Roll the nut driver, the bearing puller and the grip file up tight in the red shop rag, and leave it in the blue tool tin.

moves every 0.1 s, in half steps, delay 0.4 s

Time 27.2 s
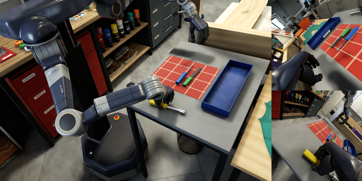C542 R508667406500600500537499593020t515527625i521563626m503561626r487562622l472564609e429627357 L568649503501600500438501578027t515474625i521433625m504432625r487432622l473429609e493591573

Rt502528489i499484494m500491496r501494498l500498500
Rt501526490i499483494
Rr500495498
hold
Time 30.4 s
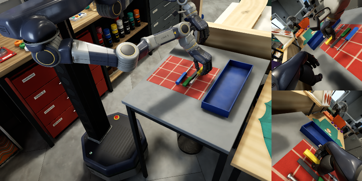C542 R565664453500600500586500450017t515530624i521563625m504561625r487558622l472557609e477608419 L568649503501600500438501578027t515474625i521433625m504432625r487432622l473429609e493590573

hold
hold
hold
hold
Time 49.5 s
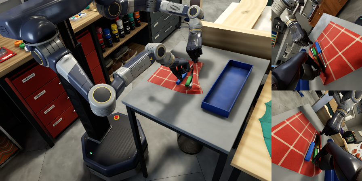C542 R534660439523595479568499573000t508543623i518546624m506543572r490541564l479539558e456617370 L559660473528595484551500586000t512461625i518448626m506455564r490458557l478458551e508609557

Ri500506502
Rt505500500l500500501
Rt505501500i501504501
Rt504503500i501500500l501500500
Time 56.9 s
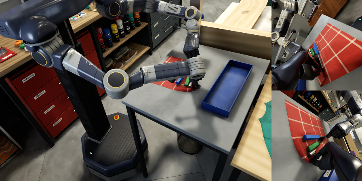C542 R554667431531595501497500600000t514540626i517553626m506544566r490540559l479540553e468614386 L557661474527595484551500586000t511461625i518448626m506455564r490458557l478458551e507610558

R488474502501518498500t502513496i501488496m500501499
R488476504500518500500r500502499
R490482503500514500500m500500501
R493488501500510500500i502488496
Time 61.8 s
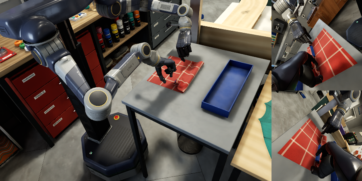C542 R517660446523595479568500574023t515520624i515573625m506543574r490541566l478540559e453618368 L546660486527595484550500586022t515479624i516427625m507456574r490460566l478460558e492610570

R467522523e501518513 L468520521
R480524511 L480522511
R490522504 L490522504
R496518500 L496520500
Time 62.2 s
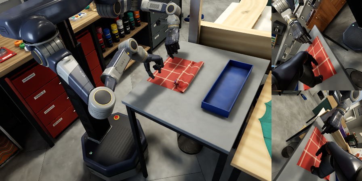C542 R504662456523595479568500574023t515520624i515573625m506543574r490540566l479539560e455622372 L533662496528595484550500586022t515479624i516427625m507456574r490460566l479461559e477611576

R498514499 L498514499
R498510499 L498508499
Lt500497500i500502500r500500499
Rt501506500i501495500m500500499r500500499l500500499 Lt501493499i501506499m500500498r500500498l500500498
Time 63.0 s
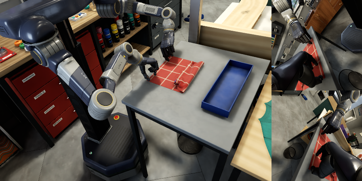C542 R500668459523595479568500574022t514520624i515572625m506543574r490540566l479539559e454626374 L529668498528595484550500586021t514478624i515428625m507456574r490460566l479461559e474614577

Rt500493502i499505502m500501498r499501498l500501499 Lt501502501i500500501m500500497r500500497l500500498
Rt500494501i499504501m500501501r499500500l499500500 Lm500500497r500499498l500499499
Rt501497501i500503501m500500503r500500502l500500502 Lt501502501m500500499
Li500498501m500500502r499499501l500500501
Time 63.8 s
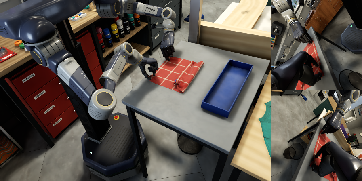C542 R500668459523595479568499574012t514528623i515565625m507543571r490540563l479540557e454626374 L529668498527595483550501586009t514470623i515435624m507456567r491459560l479460554e474615576

R502504505t502509498m500500497r500500497l501501498 L495504496t501492498i502510497m500500497r500499497
R502502505t501505499i501495499m500500497r500500497l501501498 L495502496m500500497l500499498
R503502503t501506499i501495499m500500497l501501498 L493502495t501493498i501507498r500499497
R503502503t501507498i501494498m500500497r500501497l500500498 L494502493t501492498i501507498m500499498l500499498
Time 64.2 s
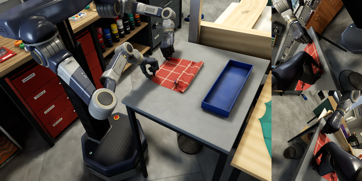C542 R501668459523595479568500574000t515538621i517556622m507543569r490541562l478540556e454626374 L529668497527595484550501586000t516461621i516443622m507456568r490459560l478459554e474614577

R503502503t501508498i501493498m500501498l500500498 L494504493i501508498
R503504503t501509498m500501498l500501498 L495504491t501491497
R503504503i501492498r499501499 L495504491t501490497i501509497
R505504504t501510497i501492497m500501499l500501499 L495504491
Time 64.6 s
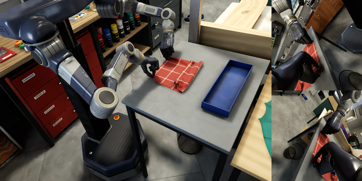C542 R502668461523595479568500574000t515539622i517554622m507543565r490541558l479541553e455626376 L528668496527595484550500586000t516460622i517445623m507456564r490458557l478458552e474614577

R503504503i502491497r499501499 L496504494t501489497
Rt502511496
L497504497i502510496
Ri501491496 Lt501489496
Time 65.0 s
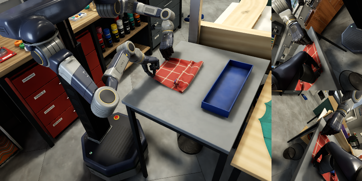C542 R503668462523595479568500574000t515539622i517553623m507544563r490542556l478542551e456625377 L527668495527595484550500586000t516461622i517446623m507455563r490458556l478458551e475614576

hold
hold
hold
R498498499 L497498497
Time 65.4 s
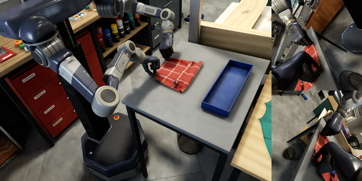C542 R503668462523595479568500574000t515539622i517553623m507545563r489543556l478542551e456625377 L527668495527595484550500586000t515460623i517446623m507455563r490458556l478458551e475614576

R501488498 L499488497
R504468495 L504468495t501489496
R508450490t501506498i501495498e514470493 L508450490t500494498i500506498m500500499r499499499
R517438485t501502500i500499500e515460489 L515438484t500498500i500502500e535468499
R526432478e513460488 L526432478e546462493
R533432472e509460484 L535432473m499500501r500500501e555466486
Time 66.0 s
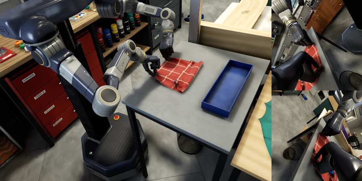C542 R504665461523595479568500574000t515539622i517553623m507545563r489543556l478542551e457624377 L528665494527595484550500586000t516460622i517445623m507455563r490458556l478458551e476613576

R539436468t501503499r500500501l500500501e507462483 L539436468t500496499i500504499e558468480
R545444462m500500501e502466484 L545444464e562470473
R549452459e500470485 L549452459e565470468
R554462457e499476487 L555462455e563476461
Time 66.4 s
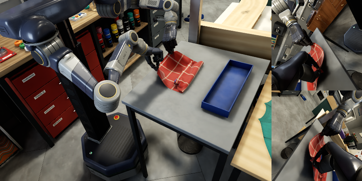C542 R510650457523595479568500574000t515539623i517554624m507545563r489543556l478542551e460615374 L534650490527595484551500586000t515460623i517445624m507455563r489457556l478458551e485605575

R558474452e496484488 L557474454l501501500e562484454
R561488451t500504499i500497499e495492491 L560488453e561488451
R561500451501500498500t501505499i501495499m500500499r500501499e498498495 L561500451e555496443
R560512453t501507498i501493498l501500499e496504499 L560512453e553504444
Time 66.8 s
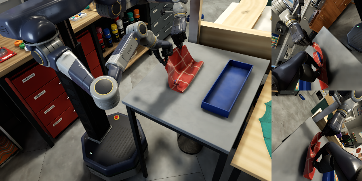C542 R523639447523595479568500574000t515539623i517554624m507545564r490542557l478542552e460608371 L547639479527595484550500586000t515460623i516445624m506455563r490457557l478458551e499599568

R557524454t501509497i501491497e499510502 L557524456e543508442
R551538458t502512496i502490496e500516506 L552538461t501494498i501506498e537516446
R545548464t502513495i502488495e499520508 L545546464t501492497i501507497r500500499e532522448
R535554471 L536552469t501491497i502509497e522524455
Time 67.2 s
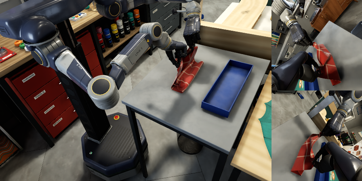C542 R536640437523595479568500574000t515539623i517554624m507545563r490543556l478542552e460607369 L560639470526595484551500586000t515460623i516445624m506455563r490457557l478459551e512597556

R527554476t502513495 L527552476t501489496i502510496m500500499e515524463
R517554483 L517552483t501491497i502509497l500499500e510526470
R511550489t501508497i501493497 L511550489t500492498i500507498e506528474
R505546493t501504499i501497499 L507544494t500496499i500504499e504524480
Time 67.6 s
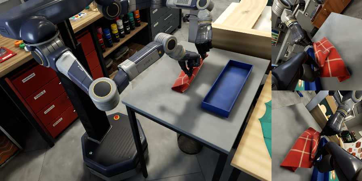C542 R547652429523595479568500574000t515539623i517553624m507545563r490543556l478542551e459611371 L571651461526595484551500586000t516460623i517445624m506455563r490457556l478459551e519602545

R502538494 L504538495t500495499m500500501e502518484
R501526496 L501528496i501505498
R499516497m500500501 L497514497l500501500
Rl500500501 L496504499
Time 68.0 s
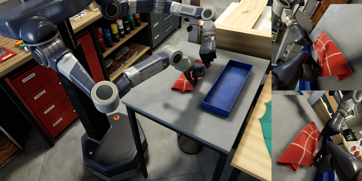C542 R550663427523595479568500574000t515539623i517554624m507545563r490543556l478542551e459616373 L574662459527595484550500586000t515460624i516445625m506455562r490457556l478458551e520607540

Ri500496499
Lr500500501
L498498499
hold
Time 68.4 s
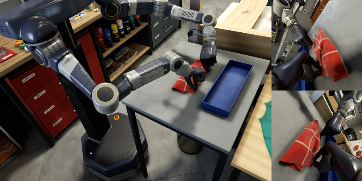C542 R551666426523595479568500574000t515539623i517554624m507545563r490543556l478542551e458618373 L575666459527595484550500586000t515460624i516445625m506455563r490457556l478459551e520609539

L498498499
R497500497 L499498502
R496500494 L501498503
R494500493 L502500505
R492500493 L502500505
R494500493 L503498503
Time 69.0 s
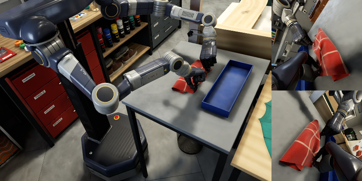C542 R551666426523595479568500574000t515539624i517554624m507545564r490543556l478542552e458618373 L575666459527595484550500586000t515460624i516445625m506455563r490457557l478459551e520609538

R495498496 L501498503
R495498496
hold
L498498499
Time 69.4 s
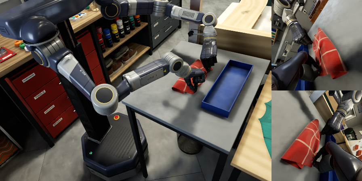C542 R550666425523595479568500574000t515539624i517554624m507545564r490543556l478542552e457619372 L576666460527595484550500586000t515460624i516445625m506455563r490457557l478459551e520609538

hold
hold
hold
Rr500499501 L498498499l500500501
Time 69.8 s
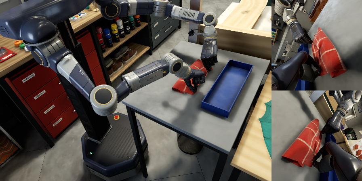C542 R550666424523595479568500574000t515539624i517554624m507545564r490543556l478542552e457619372 L576666460527595484550500586000t515460624i516445625m506455563r490457557l478459551e520609538

R497498497t500496501i499506501m499500502r500499502l501499502 L500498500t500505501i500496501m500500502r500501502l501500501
R498498495t500478502i498523502m499499503r500499504l501499503 L502498501t499522502i498479502m500500504r500502506l501501503
R499498493t500467501i498527502m500499505r500498507l501499504 L502498501t500533501i499468501m500500507r500501504l501501504
R497496490t500471500i499527500m500499508r500499504l500499503 L504496501t500529500i499472500m500501505r500501506l500501504
R496492488i500516499m500499507 L506492502t500517499m500500506r500501505
R494482487m500500505r500500502l500500502 L507482503i500495499m500501505r500501503l500500502
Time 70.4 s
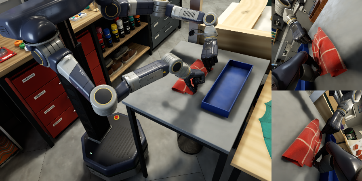C542 R550666423523595479568500574014t515527625i515568626m506544566r490542559l478541554e457619372 L577666461527595484550500586013t515472625i515432627m506455566r490459561l478460553e520609538

R493472486l500500502 L510474506r500500501
R488464487502504501500r500500502 L508466512500498500500m500500501l500500502
R484464491504510501500r500500502 L501462513499492502500
R481472499508522501500l501499501 L494470515499480508500e497484518
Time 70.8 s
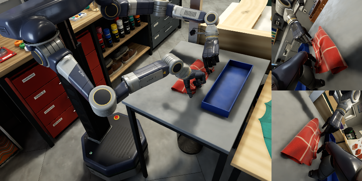C542 R550663421523595479568500574047t515504625i515589625m506543574r490541564l478540557e456618371 L579663461527595484550500586046t515495625i515411626m506456574r490460566l478460557e521608537

R480482507513534501500 L490480515497470512500l501500501e491488527
R481494510516544502500 L486490514498460516500e485498531
R480500511518550503500l500500501 L484498513497452518500e482502534
R480500513519552501500 L482502512496450520500l500501501e480500535
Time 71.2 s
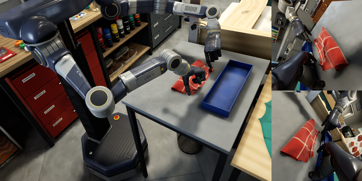C542 R547657420521596481574498567048t515504625i515589625m506544574r490541566l478540558e454617368 L580657464525596486544502590047t515496625i515411625m506456574r490460566l478460558e520605540

R479500515519552501500 L482500512496450520500e480494533
R480500513519552501500 L482500512496452520500e481490531
R478502513521552502500 L481500514496452520500
R478502513521552502500e506520522 L481500514496450520500
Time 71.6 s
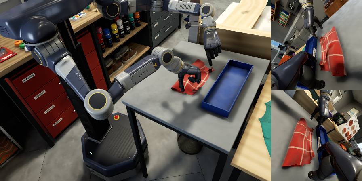C542 R543657422513598488593492535048t515504625i515589625m506544574r490541566l479539560e452621369 L577657468516598491510508599047t515496625i515411625m506456574r490460566l479461559e516604548

R480500513518552503500 L482500512497450518500
R479500515518552503500 L482500512499450519500
R478502513519550501500 L481500514498450521500e491460518
R478504511519548501500 L484502513497454518500e492462514
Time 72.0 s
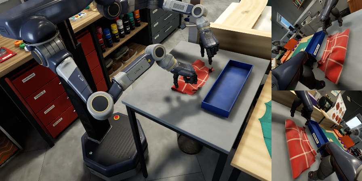C542 R538657426509600499599491495048t515504625i515589625m506544574r490541566l478539560e452626373 L573657471504600492471509595047t515496625i515411625m506456574r490460566l478461560e512601555

R480506511516544502500 L485506511496460516500e494472509
R483516510510530502500 L486516507497474512500e499486502
R489524506506518500500 L489524506500486506500
R492528503 L492526503
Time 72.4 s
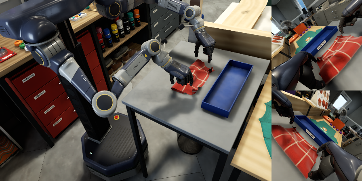C542 R534658430510599511588497452048t515504625i515589625m506544574r490541566l478539560e454631379 L569658474492599489434503575047t515496625i515411625m506456574r490460566l478461560e509594560

R496524500 L496524500500498500500
R496524500 L496522500
R496520499500500500500 L496518499
R496514499 L498514499
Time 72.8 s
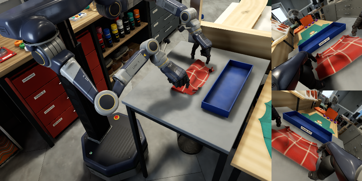C542 R532663431511598514582499442048t515504625i515589625m506544574r490541566l478539560e453634383 L567663475489598487427501569047t515496625i515411625m506456574r490460566l478461560e508593561

R497510501 L498508499
hold
hold
hold
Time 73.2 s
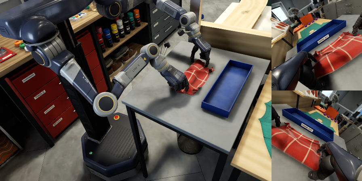C542 R531667431510598514582500442048t515504625i515589625m506544574r490541566l478539560e452636383 L567667475489598487427501568047t515496625i515411625m506456574r490460566l478461560e508596560

hold
Rt500503500i500496500 L496500499t500497500i500505500
Ri500495500
Rt500504500i500495500 Li500505500
Rt500504500i500495500 L497500497t500496500i500505500
Ri500495500 Li500505500
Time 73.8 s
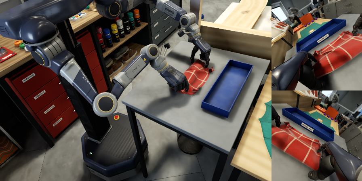C542 R532668431511598514582500442046t515504625i515588625m506544574r490541566l478539560e452637383 L567668475489598487427501568045t515495625i515413625m506456574r490460566l478461560e508596560

R500502500t500504500i500495500 L497500497i500505500
Rt500504500i500495500 L495500496t501496500i500505500
Ri500495500 Li500505500
R497502501t500504500i500495500 Lt501496500i500505500
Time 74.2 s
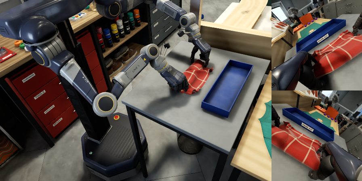C542 R532668431511598514582500442042t515507625i515584625m506544574r490541566l478539560e452637384 L567668475489598487427500568041t514494624i515419625m506456574r490460566l478461560e509596560

Rt500504500i500495500 L496500499t500496500i500505500
R497502501t500504500i500495500 Lt500495500i500505500
Rt500504500i500495500 L497500497t500495500i500505500
Rt500504500i500495500 L497500497t500495500i500505500
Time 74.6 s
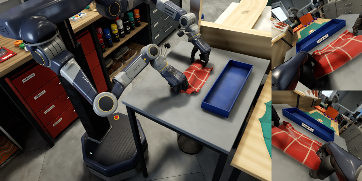C542 R532667432511598514582499442036t515510624i515578625m506544574r490541566l478539560e452636384 L567667475489598487427501568035t515490624i515425625m506456574r490460566l478461560e509595560

R500502500t500505500i500495500 Lt500495500i500505500
Ri500495500 L496502499t500495500i500505500
Rt500505500i500495500 L496502499t500495500i500505500
R497504501t500505500i500495500 Lt500494500i500505500
